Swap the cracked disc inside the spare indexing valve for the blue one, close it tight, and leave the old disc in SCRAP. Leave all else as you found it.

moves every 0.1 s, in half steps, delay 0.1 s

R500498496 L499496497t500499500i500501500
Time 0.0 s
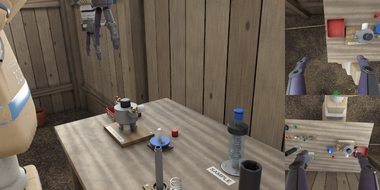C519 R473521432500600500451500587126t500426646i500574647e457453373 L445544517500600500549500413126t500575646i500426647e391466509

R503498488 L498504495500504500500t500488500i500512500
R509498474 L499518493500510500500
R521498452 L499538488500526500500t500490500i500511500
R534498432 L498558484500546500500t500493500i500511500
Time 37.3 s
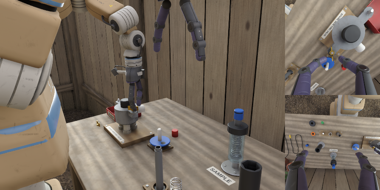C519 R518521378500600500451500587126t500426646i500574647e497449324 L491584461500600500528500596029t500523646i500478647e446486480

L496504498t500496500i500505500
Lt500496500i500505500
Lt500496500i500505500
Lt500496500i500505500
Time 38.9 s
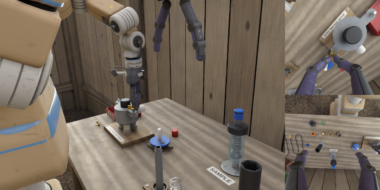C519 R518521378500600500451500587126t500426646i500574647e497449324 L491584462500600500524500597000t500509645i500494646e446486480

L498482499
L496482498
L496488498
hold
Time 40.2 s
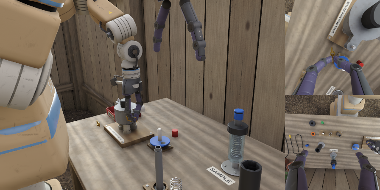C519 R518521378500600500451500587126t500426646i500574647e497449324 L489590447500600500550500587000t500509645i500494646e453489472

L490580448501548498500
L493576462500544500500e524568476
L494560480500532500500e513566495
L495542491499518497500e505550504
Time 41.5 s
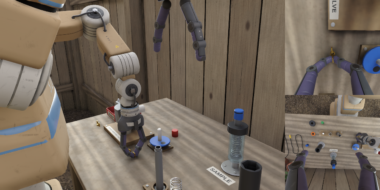C519 R518521378500600500451500587126t500426646i500574647e497449324 L487616433500600500584500554000t500509645i500494646e460509464

L498498499t500502500i500498500
L497494501t500504500i500496500
L497484501t500511499i500488499
L497468501t500522500i500476500
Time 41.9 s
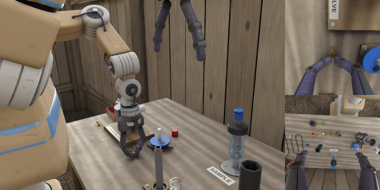C519 R518521378500600500451500587126t500426646i500574647e497449324 L487616433500600500584500554005t500512646i500491647e460509464

L497448503t500527500i500471500
L495428511500502500500t500518500
L492414527
L490410543t500502500
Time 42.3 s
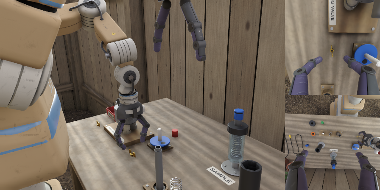C519 R518521378500600500451500587126t500426646i500574647e497449324 L487604435501600500585499553059t500539646i500463647e459502466

L487414560499502502500
L486420572
L483428582500504500500e447444546
L484438587
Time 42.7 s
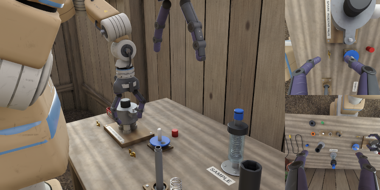C519 R518521378500600500451500587126t500426646i500574647e497449324 L485587448501600500585499552063t500540646i500461647e450488476

L484448591502502501500
L481458592501502503500
L483468589
L486482572500502500500e467508536
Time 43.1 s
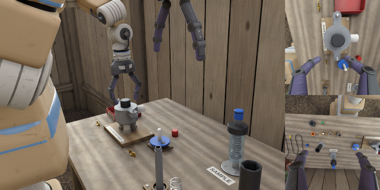C519 R518521379500600500451500587126t500426646i500574647e497449324 L481577467500600500586500550063t500540646i500460647e438480486

L489498554e479516528
L492508534e493518516
L496508514
hold
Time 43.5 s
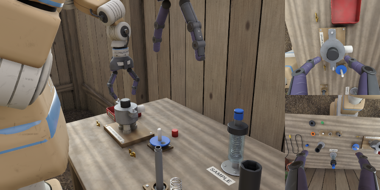C519 R518521379500600500451500587126t500426646i500574647e497449324 L479577477500600499587500550063t500540646i500460647e432482492

hold
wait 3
L499496497
hold
hold
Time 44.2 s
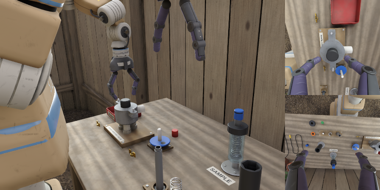C519 R518521379500600500451500587126t500426646i500574647e497449324 L479577477500600500587500550063t500540646i500460647e432482492

hold
L497506497t500495500i500505500
L497516497
L499524497t500495500i500505500
L499526497500502500500t500495500i500505500
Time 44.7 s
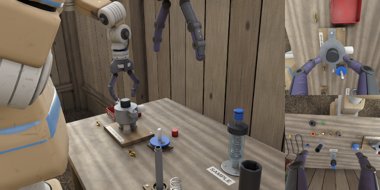C519 R518521379500600500451500587126t500426646i500574647e497449324 L479580477500600500587500550055t500536646i500464647e432483492

L499524497t500495500i500505500e511528505
L498518499t500495500i500505500e508528508
L498510499t500495500i500505500e505518504
L496504498t500495500i500505500e504508500
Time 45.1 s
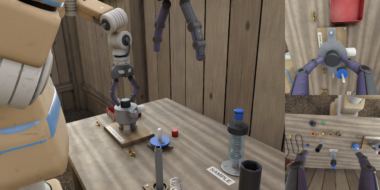C519 R518521379500600500451500587126t500426646i500574647e497449324 L479585477500600500587500549043t500530646i500470647e434488493

Lt500495500i500505500e505506498
Lt500501500i500505500
Lt500494499i500509498
Lt500481493i500526490
Lt500470487i500540480
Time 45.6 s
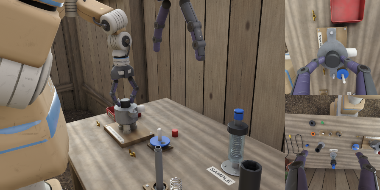C519 R518521379500600500451500587126t500426646i500574647e497449324 L479585477500600500587500549036t500526646i500474647e434489494

L499496497t500468485i500543476
L499492497t500468485i500544476
L499480497t500471487i500541479
L497470497t500477491i500534485
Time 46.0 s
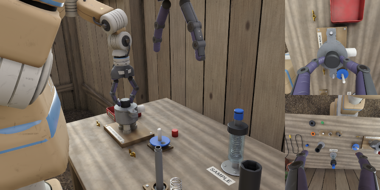C519 R518521379500600500451500587126t500426646i500574647e497449324 L479585477500600500587500549033t500524645i500475646e434489494

L496458494t500484495i500525491
L491454490t500483494i500527490
L476462476t500486496i500522493
L456474456
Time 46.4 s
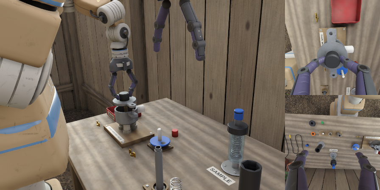C519 R518521379500600500451500587126t500426646i500574647e497449324 L478577476501600500587499549034t500525645i500475646e432485493

L439496440t500482494i500527490
L428518431t500478492i500531487
L431544433t500475490i500535484
L438566438499500502500t500472488i500539481e531536494
